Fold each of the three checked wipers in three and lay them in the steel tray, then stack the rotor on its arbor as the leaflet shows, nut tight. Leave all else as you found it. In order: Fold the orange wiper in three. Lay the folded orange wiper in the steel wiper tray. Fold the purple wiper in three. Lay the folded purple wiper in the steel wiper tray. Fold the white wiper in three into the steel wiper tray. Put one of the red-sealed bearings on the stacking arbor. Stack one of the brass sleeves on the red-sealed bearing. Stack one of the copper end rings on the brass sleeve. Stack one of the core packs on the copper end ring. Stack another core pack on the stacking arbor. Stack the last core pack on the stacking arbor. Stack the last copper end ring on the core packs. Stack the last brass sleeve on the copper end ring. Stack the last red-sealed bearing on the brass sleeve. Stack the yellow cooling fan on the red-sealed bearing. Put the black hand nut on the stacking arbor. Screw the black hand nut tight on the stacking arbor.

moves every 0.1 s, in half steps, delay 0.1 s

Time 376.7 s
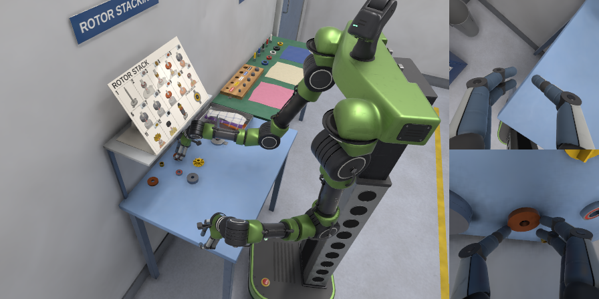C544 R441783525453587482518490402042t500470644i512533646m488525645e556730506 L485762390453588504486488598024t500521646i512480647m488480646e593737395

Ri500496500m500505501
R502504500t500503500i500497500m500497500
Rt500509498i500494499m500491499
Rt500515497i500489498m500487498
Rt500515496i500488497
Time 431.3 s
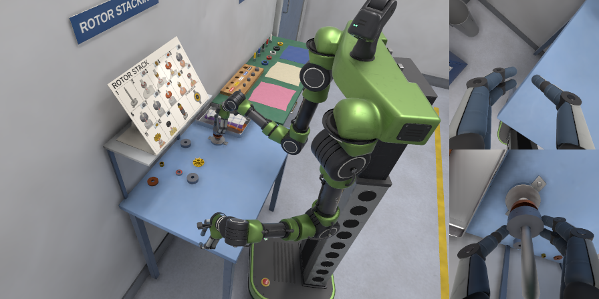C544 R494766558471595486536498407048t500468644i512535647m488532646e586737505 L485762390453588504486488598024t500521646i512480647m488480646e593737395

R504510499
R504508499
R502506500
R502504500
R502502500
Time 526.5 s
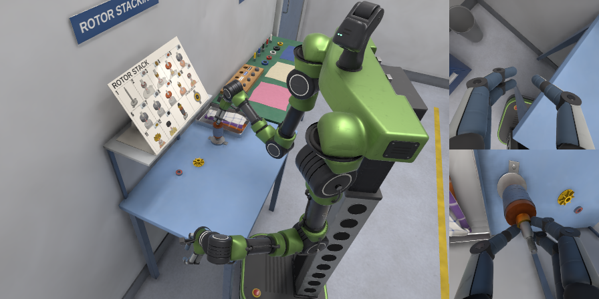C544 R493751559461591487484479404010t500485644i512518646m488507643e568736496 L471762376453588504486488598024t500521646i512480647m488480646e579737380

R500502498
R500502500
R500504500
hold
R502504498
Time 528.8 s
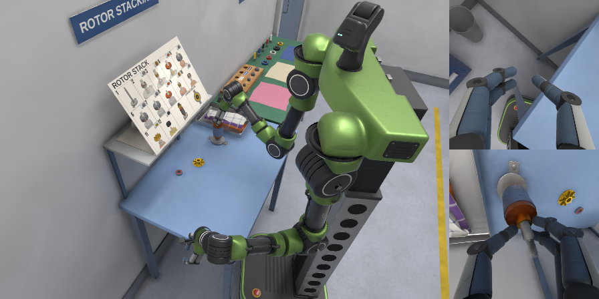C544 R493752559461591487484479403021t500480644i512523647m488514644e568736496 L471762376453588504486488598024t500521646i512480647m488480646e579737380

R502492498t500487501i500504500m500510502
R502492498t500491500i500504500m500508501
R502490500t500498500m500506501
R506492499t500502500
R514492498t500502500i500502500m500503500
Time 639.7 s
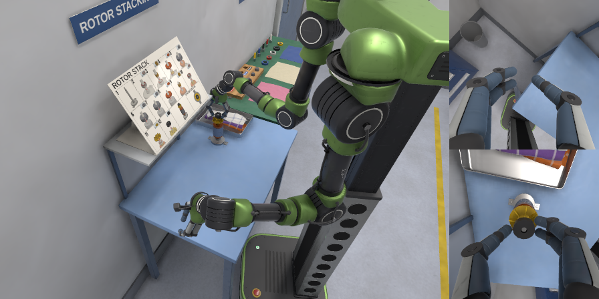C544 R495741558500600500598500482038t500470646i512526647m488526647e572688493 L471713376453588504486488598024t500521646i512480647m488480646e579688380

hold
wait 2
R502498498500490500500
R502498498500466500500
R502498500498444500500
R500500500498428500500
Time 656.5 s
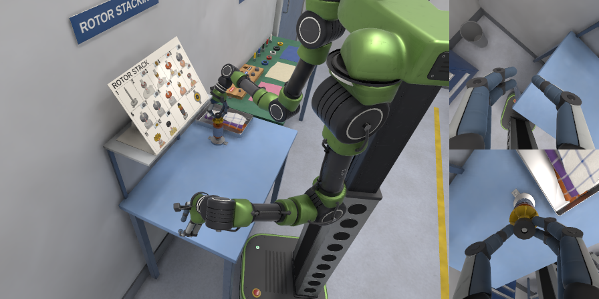C544 R494741558500600499586500551028t500476646i512521647m488521647e565687501 L471713376453588504486488598024t500521646i512480647m488480646e579688380

hold
Rt500507498i500496499m500495499
Rt500503499i500499499m500498499
Rt500499500i500501500m500501500
Rt500498500i500502500m500502500
Rt500497500i500503500m500503500
Rt500496500i500504500m500504500
Ri500504500m500505500
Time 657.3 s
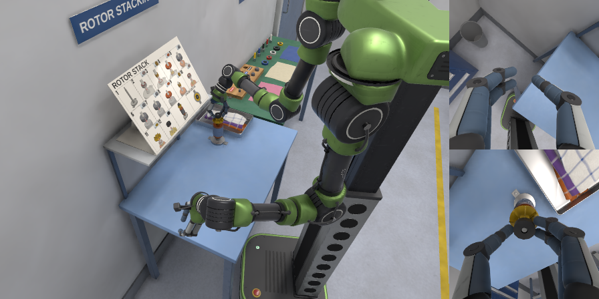C544 R494741558499600499587501549033t500474646i512524647m488524647e566687501 L471713376453588504486488598024t500521646i512480647m488480646e579688380

Ri500503500
hold
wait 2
Rt500506500i500495500m500494500
hold
Rt500506500i500495500m500494500
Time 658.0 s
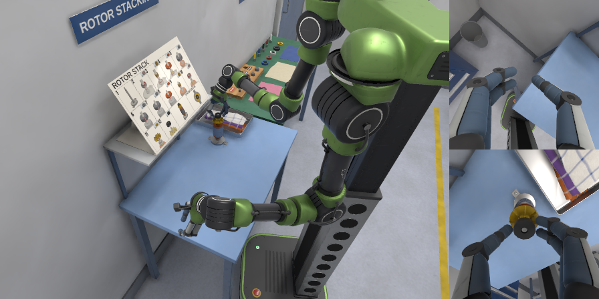C544 R494741558499600499587501549035t500474646i512526647m488526647e566687501 L471713376453588504486488598024t500521646i512480647m488480646e579688380

Rt500501500i500495500m500494500
Ri500495500m500494500
Rt500504499i500498499m500497499
Rt500508498i500497499m500496498
Rt500509497i500496498m500495497
Rm500495498
Rt500508498i500495499
Ri500495499m500494499
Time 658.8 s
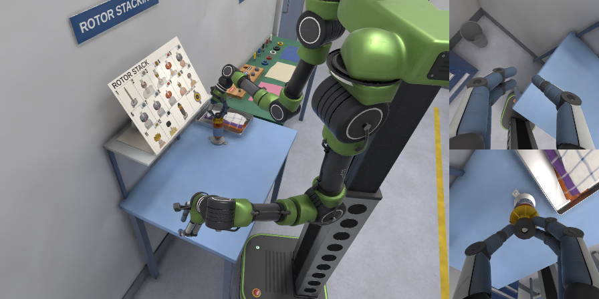C544 R494741558500600499587501549028t500477645i512522646m488522647e566687501 L471713376453588504486488598024t500521646i512480647m488480646e579688380

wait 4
R502498500500504500500
R502498500500516500500
R502498498500528500500
R502498498500538500500
R502498498500540500500
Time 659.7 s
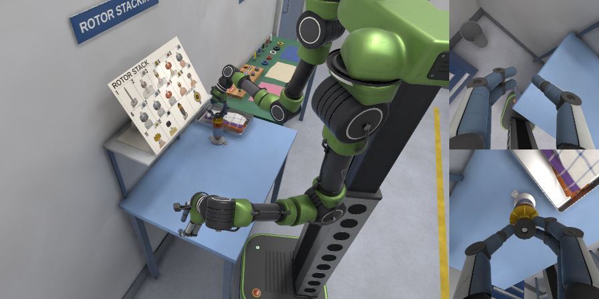C544 R494741558500600499591501541028t500477646i512522647m488522647e566687500 L471713376453588504486488598024t500521646i512480647m488480646e579688380

R502498500500542500500
R502498498500542500500
R502498498500542500500
R502498498502542500500
R502498498502542500500
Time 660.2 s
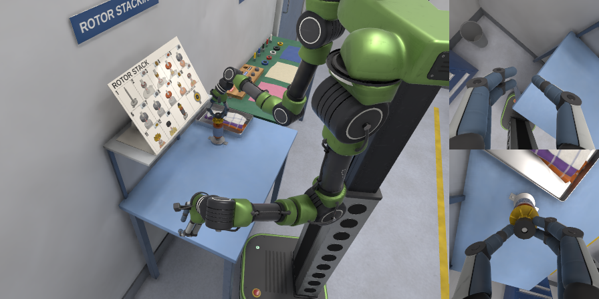C544 R494741558500600499599500513028t500477646i512522647m488521647e569688497 L471713376453588504486488598024t500521646i512480647m488480646e579688380

R502498498500542500500
R502498498500542500500
R502498498500536500500
R502498498500524500500
hold
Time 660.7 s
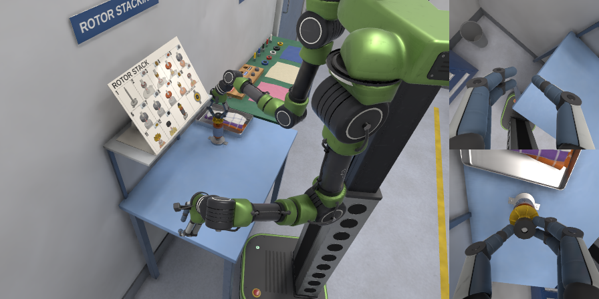C544 R494741558500600499599500485028t500477646i512522647m488521647e571688493 L471713376453588504486488598024t500521646i512480647m488480646e579688380

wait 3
Rt500507498i500496499m500495498
Rt500503499i500498499m500498499
Rt500499500i500501500m500501500
Rt500498500i500502500m500502500
Rt500497500i500503500m500503500
Rt500496500i500504500m500504500
hold
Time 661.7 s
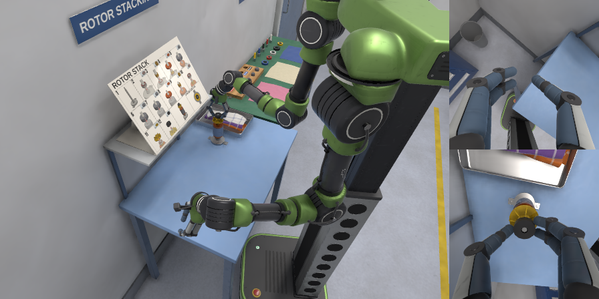C544 R494741558500600499598500482032t500474646i512524647m488523647e572688493 L471713376453588504486488598024t500521646i512480647m488480646e579688380

Rt500499500m500503500
Rm500501500
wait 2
R502498500500490500500
R502498500500466500500
R502500500500442500500
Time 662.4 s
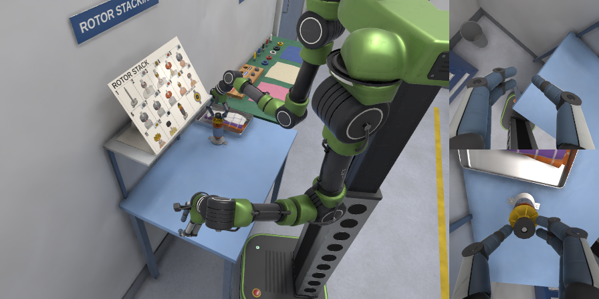C544 R494741558500600499599500485038t500472646i512527647m488527647e572688493 L471713376453588504486488598024t500521646i512480647m488480646e579688380

R502500500500428500500
R500498500500420502500
R502498500500418502500
R502498500500416502500
R502498498500416502500
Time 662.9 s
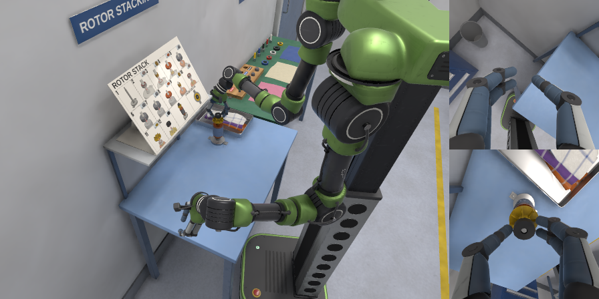C544 R495741558500600500594500535038t500472646i512527647m488527647e568687498 L471713376453588504486488598024t500521646i512480647m488480646e579688380

R500496500500418500500
R500496498498428500500
R500496498498450500500
R502498498
hold
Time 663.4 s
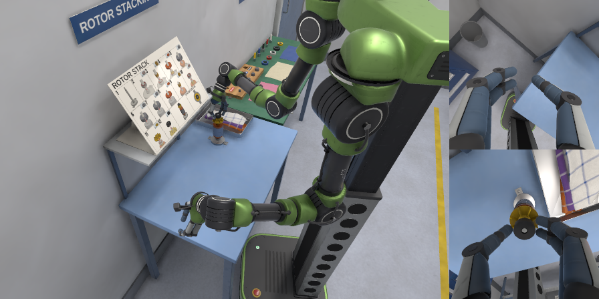C544 R494741558500600500567500575038t500472646i512527647m488527647e562685505 L471713376453588504486488598024t500521646i512480647m488480646e579688380

hold
hold
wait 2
Rt500506500i500495500m500494500
hold
Rt500506500i500495500m500494500
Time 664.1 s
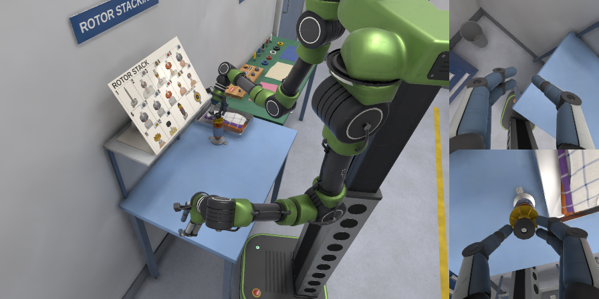C544 R495741558500600499565500576036t500473646i512526647m488526647e562685506 L471713376453588504486488598024t500521646i512480647m488480646e579688380

Rt500500499i500495500m500494500
Ri500495500m500499499
Rt500505499i500498500m500497499
Rt500509498i500496498m500495498
Rt500508499i500497499
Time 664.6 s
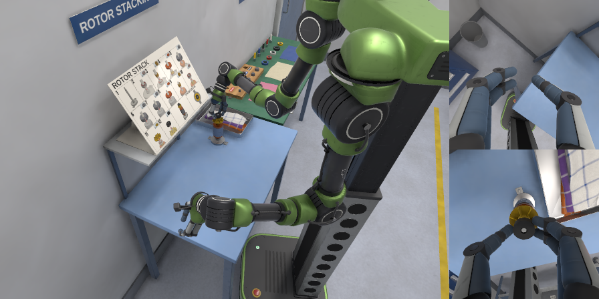C544 R495741558500600499565500576029t500475646i512521647m488521647e562685506 L471713376453588504486488598024t500521646i512480647m488480646e579688380

hold
Ri500497499
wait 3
Rt500507498
hold
hold
R502498500500510500500i500496499
R502498500500534500500
R502498500500558500500t500508498
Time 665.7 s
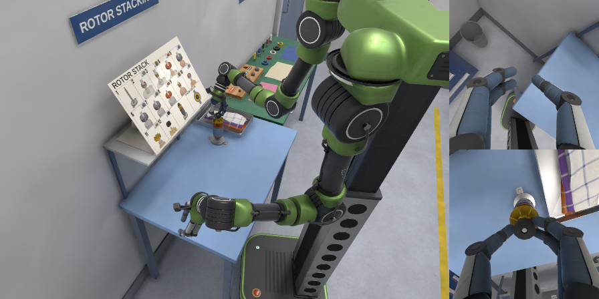C544 R494741558500600499567500574028t500476646i512522647m488521647e562685506 L471713376453588504486488598024t500521646i512480647m488480646e579688380

R502498498500574500500m500494498
R502498498500580500500
R502498498502582500500
R502498498502582500500i500495498
R502498498502582500500
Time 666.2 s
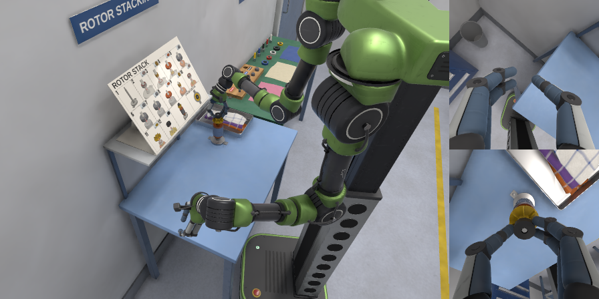C544 R494741558501600499595500532028t500476646i512522647m488521647e567687500 L471713376453588504486488598024t500521646i512480647m488480646e579688380

R502498498500584502500
R502498498500574502500
R502498498500550502500
hold
hold
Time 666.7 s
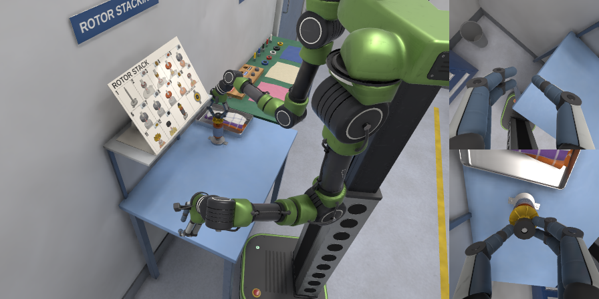C544 R494741558500600498599500484028t500476646i512521646m488521647e571688494 L471713376453588504486488598024t500521646i512480647m488480646e579688380

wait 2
Rt500507498i500496499m500495499
Rt500503499i500498499m500498499
Rt500499500i500501500m500501500
Rt500498500i500502500m500502500
Rt500497500i500503500m500503500
Rt500496500i500504500m500504500
Rt500497500i500503500
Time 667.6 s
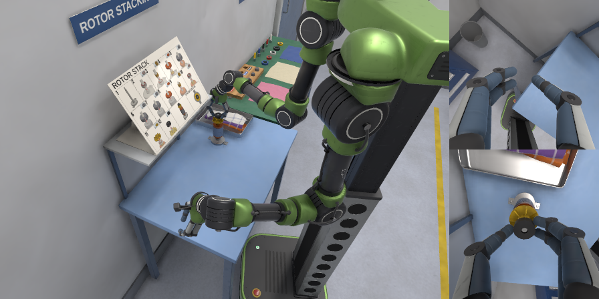C544 R494741558499600499598500482032t500474646i512524646m488523647e572688493 L471713376453588504486488598024t500521646i512480647m488480646e579688380

Rt500499500
hold
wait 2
R502500500500490500500
R502500500500466500500
R502498500500444500500
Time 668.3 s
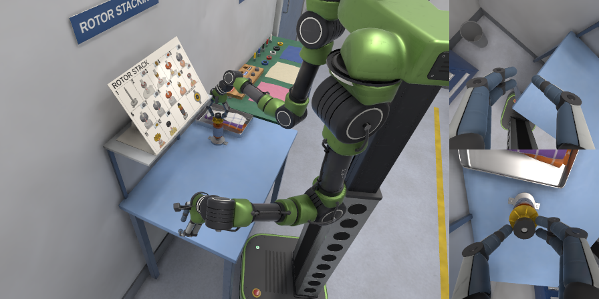C544 R494741558500600499599500485038t500472646i512526646m488527647e572688493 L471713376453588504486488598024t500521646i512480647m488480646e579688380

R502498500500428500500
R502498500500420502500
R502498500500418502500
R500498500500416502500
R500498498500416502500
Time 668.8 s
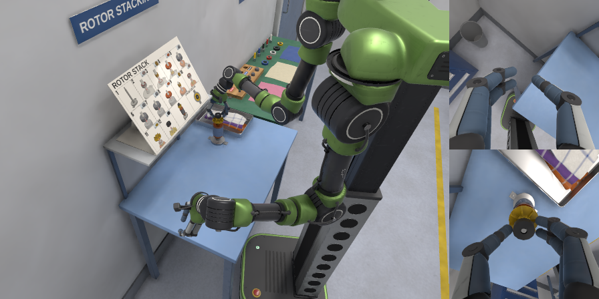C544 R495741558500600499594500535038t500472646i512527646m488527647e568687498 L471713376453588504486488598024t500521646i512480647m488480646e579688380

R502498498498416500500
R502496498498426500500
R502496500498450500500
hold
R502498498
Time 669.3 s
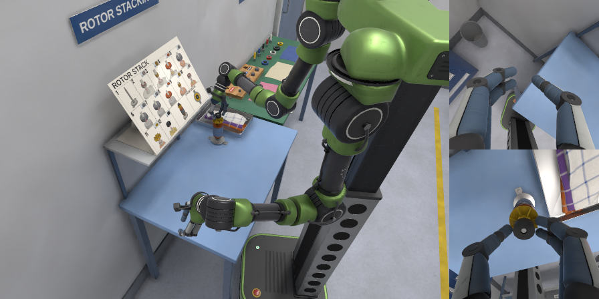C544 R495741558500600499566501575038t500472646i512527646m488527647e562685506 L471713376453588504486488598024t500521646i512480647m488480646e579688380

hold
hold
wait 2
Rt500506499i500495500m500494499
hold
Rt500506500m500495500
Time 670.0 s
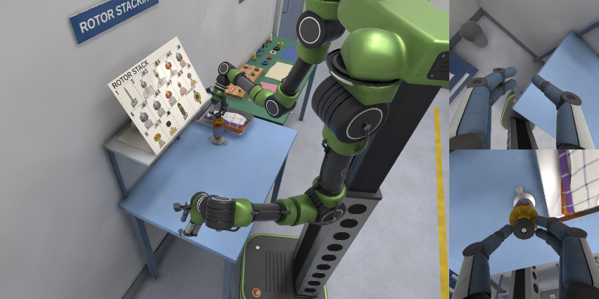C544 R495741558501600498565501576033t500474646i512524646m488524647e561685506 L471713376453588504486488598024t500521646i512480647m488480646e579688380

Rt500500499i500495500m500496500
Rt500499500i500495500m500501500
Rt500503499i500499500m500499500
Rt500508499i500497499m500496499
Ri500498499m500496499
Rt500506499m500497499
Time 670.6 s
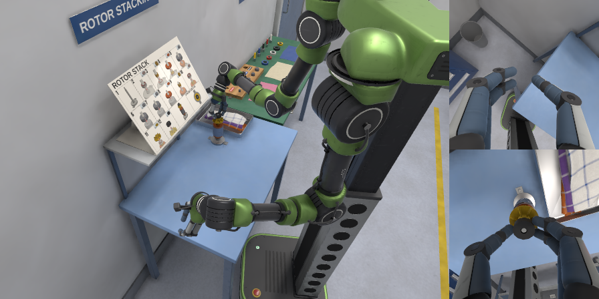C544 R495741558501600498565501576029t500475646i512521647m488521647e561685506 L471713376453588504486488598024t500521646i512480647m488480646e579688380

Rt500506498
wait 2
Ri500497499
hold
Rm500496499
hold
Rt500507498
hold
R502498498500502500500i500496499
R502498498500522500500m500495499
R502498500500546500500
R502498500500568500500t500507498
